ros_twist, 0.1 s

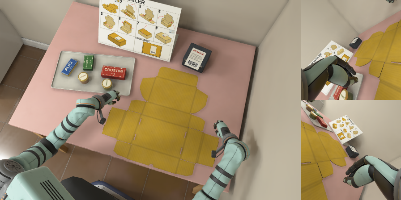R 658 -333 905, 18 14 -97, 78 58 23, 5, tips 13 30 104, 17 48 105, 3 48 105. L 558 137 906, 22 -5 -97, -95 22 -23, 5, tips 13 -31 105, 18 -48 105, 3 -48 105. Base. Camera 219 -240 2080, 33 19 -93, 49 -87 0

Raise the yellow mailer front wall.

right_twist: {linear: {x: -0.005, y: 0.000, z: -0.063}, angular: {x: 0.00, y: 0.00, z: 0.00}}
right_gripper: {position: 0.005}
right_thumb: {thumb_x: 0.000, thumb_y: 0.000, thumb_z: 0.000}
right_index: {index_x: 0.000, index_y: 0.000, index_z: 0.000}
right_middle: {middle_x: 0.000, middle_y: 0.000, middle_z: 0.000}
left_twist: {linear: {x: -0.002, y: 0.000, z: -0.062}, angular: {x: 0.00, y: 0.00, z: 0.00}}
left_gripper: {position: 0.005}
left_thumb: {thumb_x: 0.000, thumb_y: 0.000, thumb_z: 0.000}
left_index: {index_x: 0.000, index_y: 0.000, index_z: 0.000}
left_middle: {middle_x: 0.000, middle_y: 0.000, middle_z: 0.000}
cmd_vel: {linear: {x: 0.000, y: 0.000}, angular: {z: 0.00}}
